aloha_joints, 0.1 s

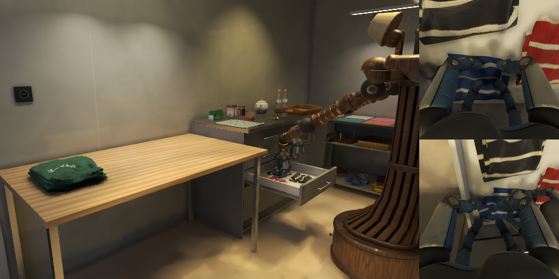R joints 32 66 -104 78 69 -64 7, 735 -92 614, 7 14 -99, 70 70 15, 54, tips 0 -37 179, 37 0 179, 0 36 179, -36 0 179. L joints 11 55 -89 48 62 -68 -2, 756 45 514, 0 0 -100, -71 70 0, 53, tips 0 37 179, 36 0 178, 0 -36 178, -37 0 179. Torso joints 250. Base. Camera -440 2127 1319, 68 -70 -22, -72 -70 0
[0.194, 0.961, -1.555, 0.841, 1.077, -1.185, -0.042, 0.27, 0.000, 0.037, 0.179, 0.036, 0.000, 0.178, 0.000, -0.036, 0.178, -0.037, 0.000, 0.179, 0.554, 1.145, -1.809, 1.366, 1.209, -1.114, 0.120, 0.27, 0.000, -0.037, 0.179, 0.037, 0.000, 0.179, 0.000, 0.036, 0.179, -0.036, 0.000, 0.179, 0.250, 0.000, 0.000, 0.000]

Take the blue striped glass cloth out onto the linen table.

[0.184, 0.958, -1.551, 0.823, 1.078, -1.176, -0.050, 0.27, 0.000, 0.037, 0.178, 0.036, 0.000, 0.179, 0.000, -0.036, 0.178, -0.037, 0.000, 0.179, 0.554, 1.145, -1.809, 1.365, 1.210, -1.114, 0.119, 0.28, 0.000, -0.037, 0.179, 0.036, 0.000, 0.178, 0.000, 0.037, 0.179, -0.037, 0.000, 0.179, 0.250, 0.000, 0.000, 0.000]
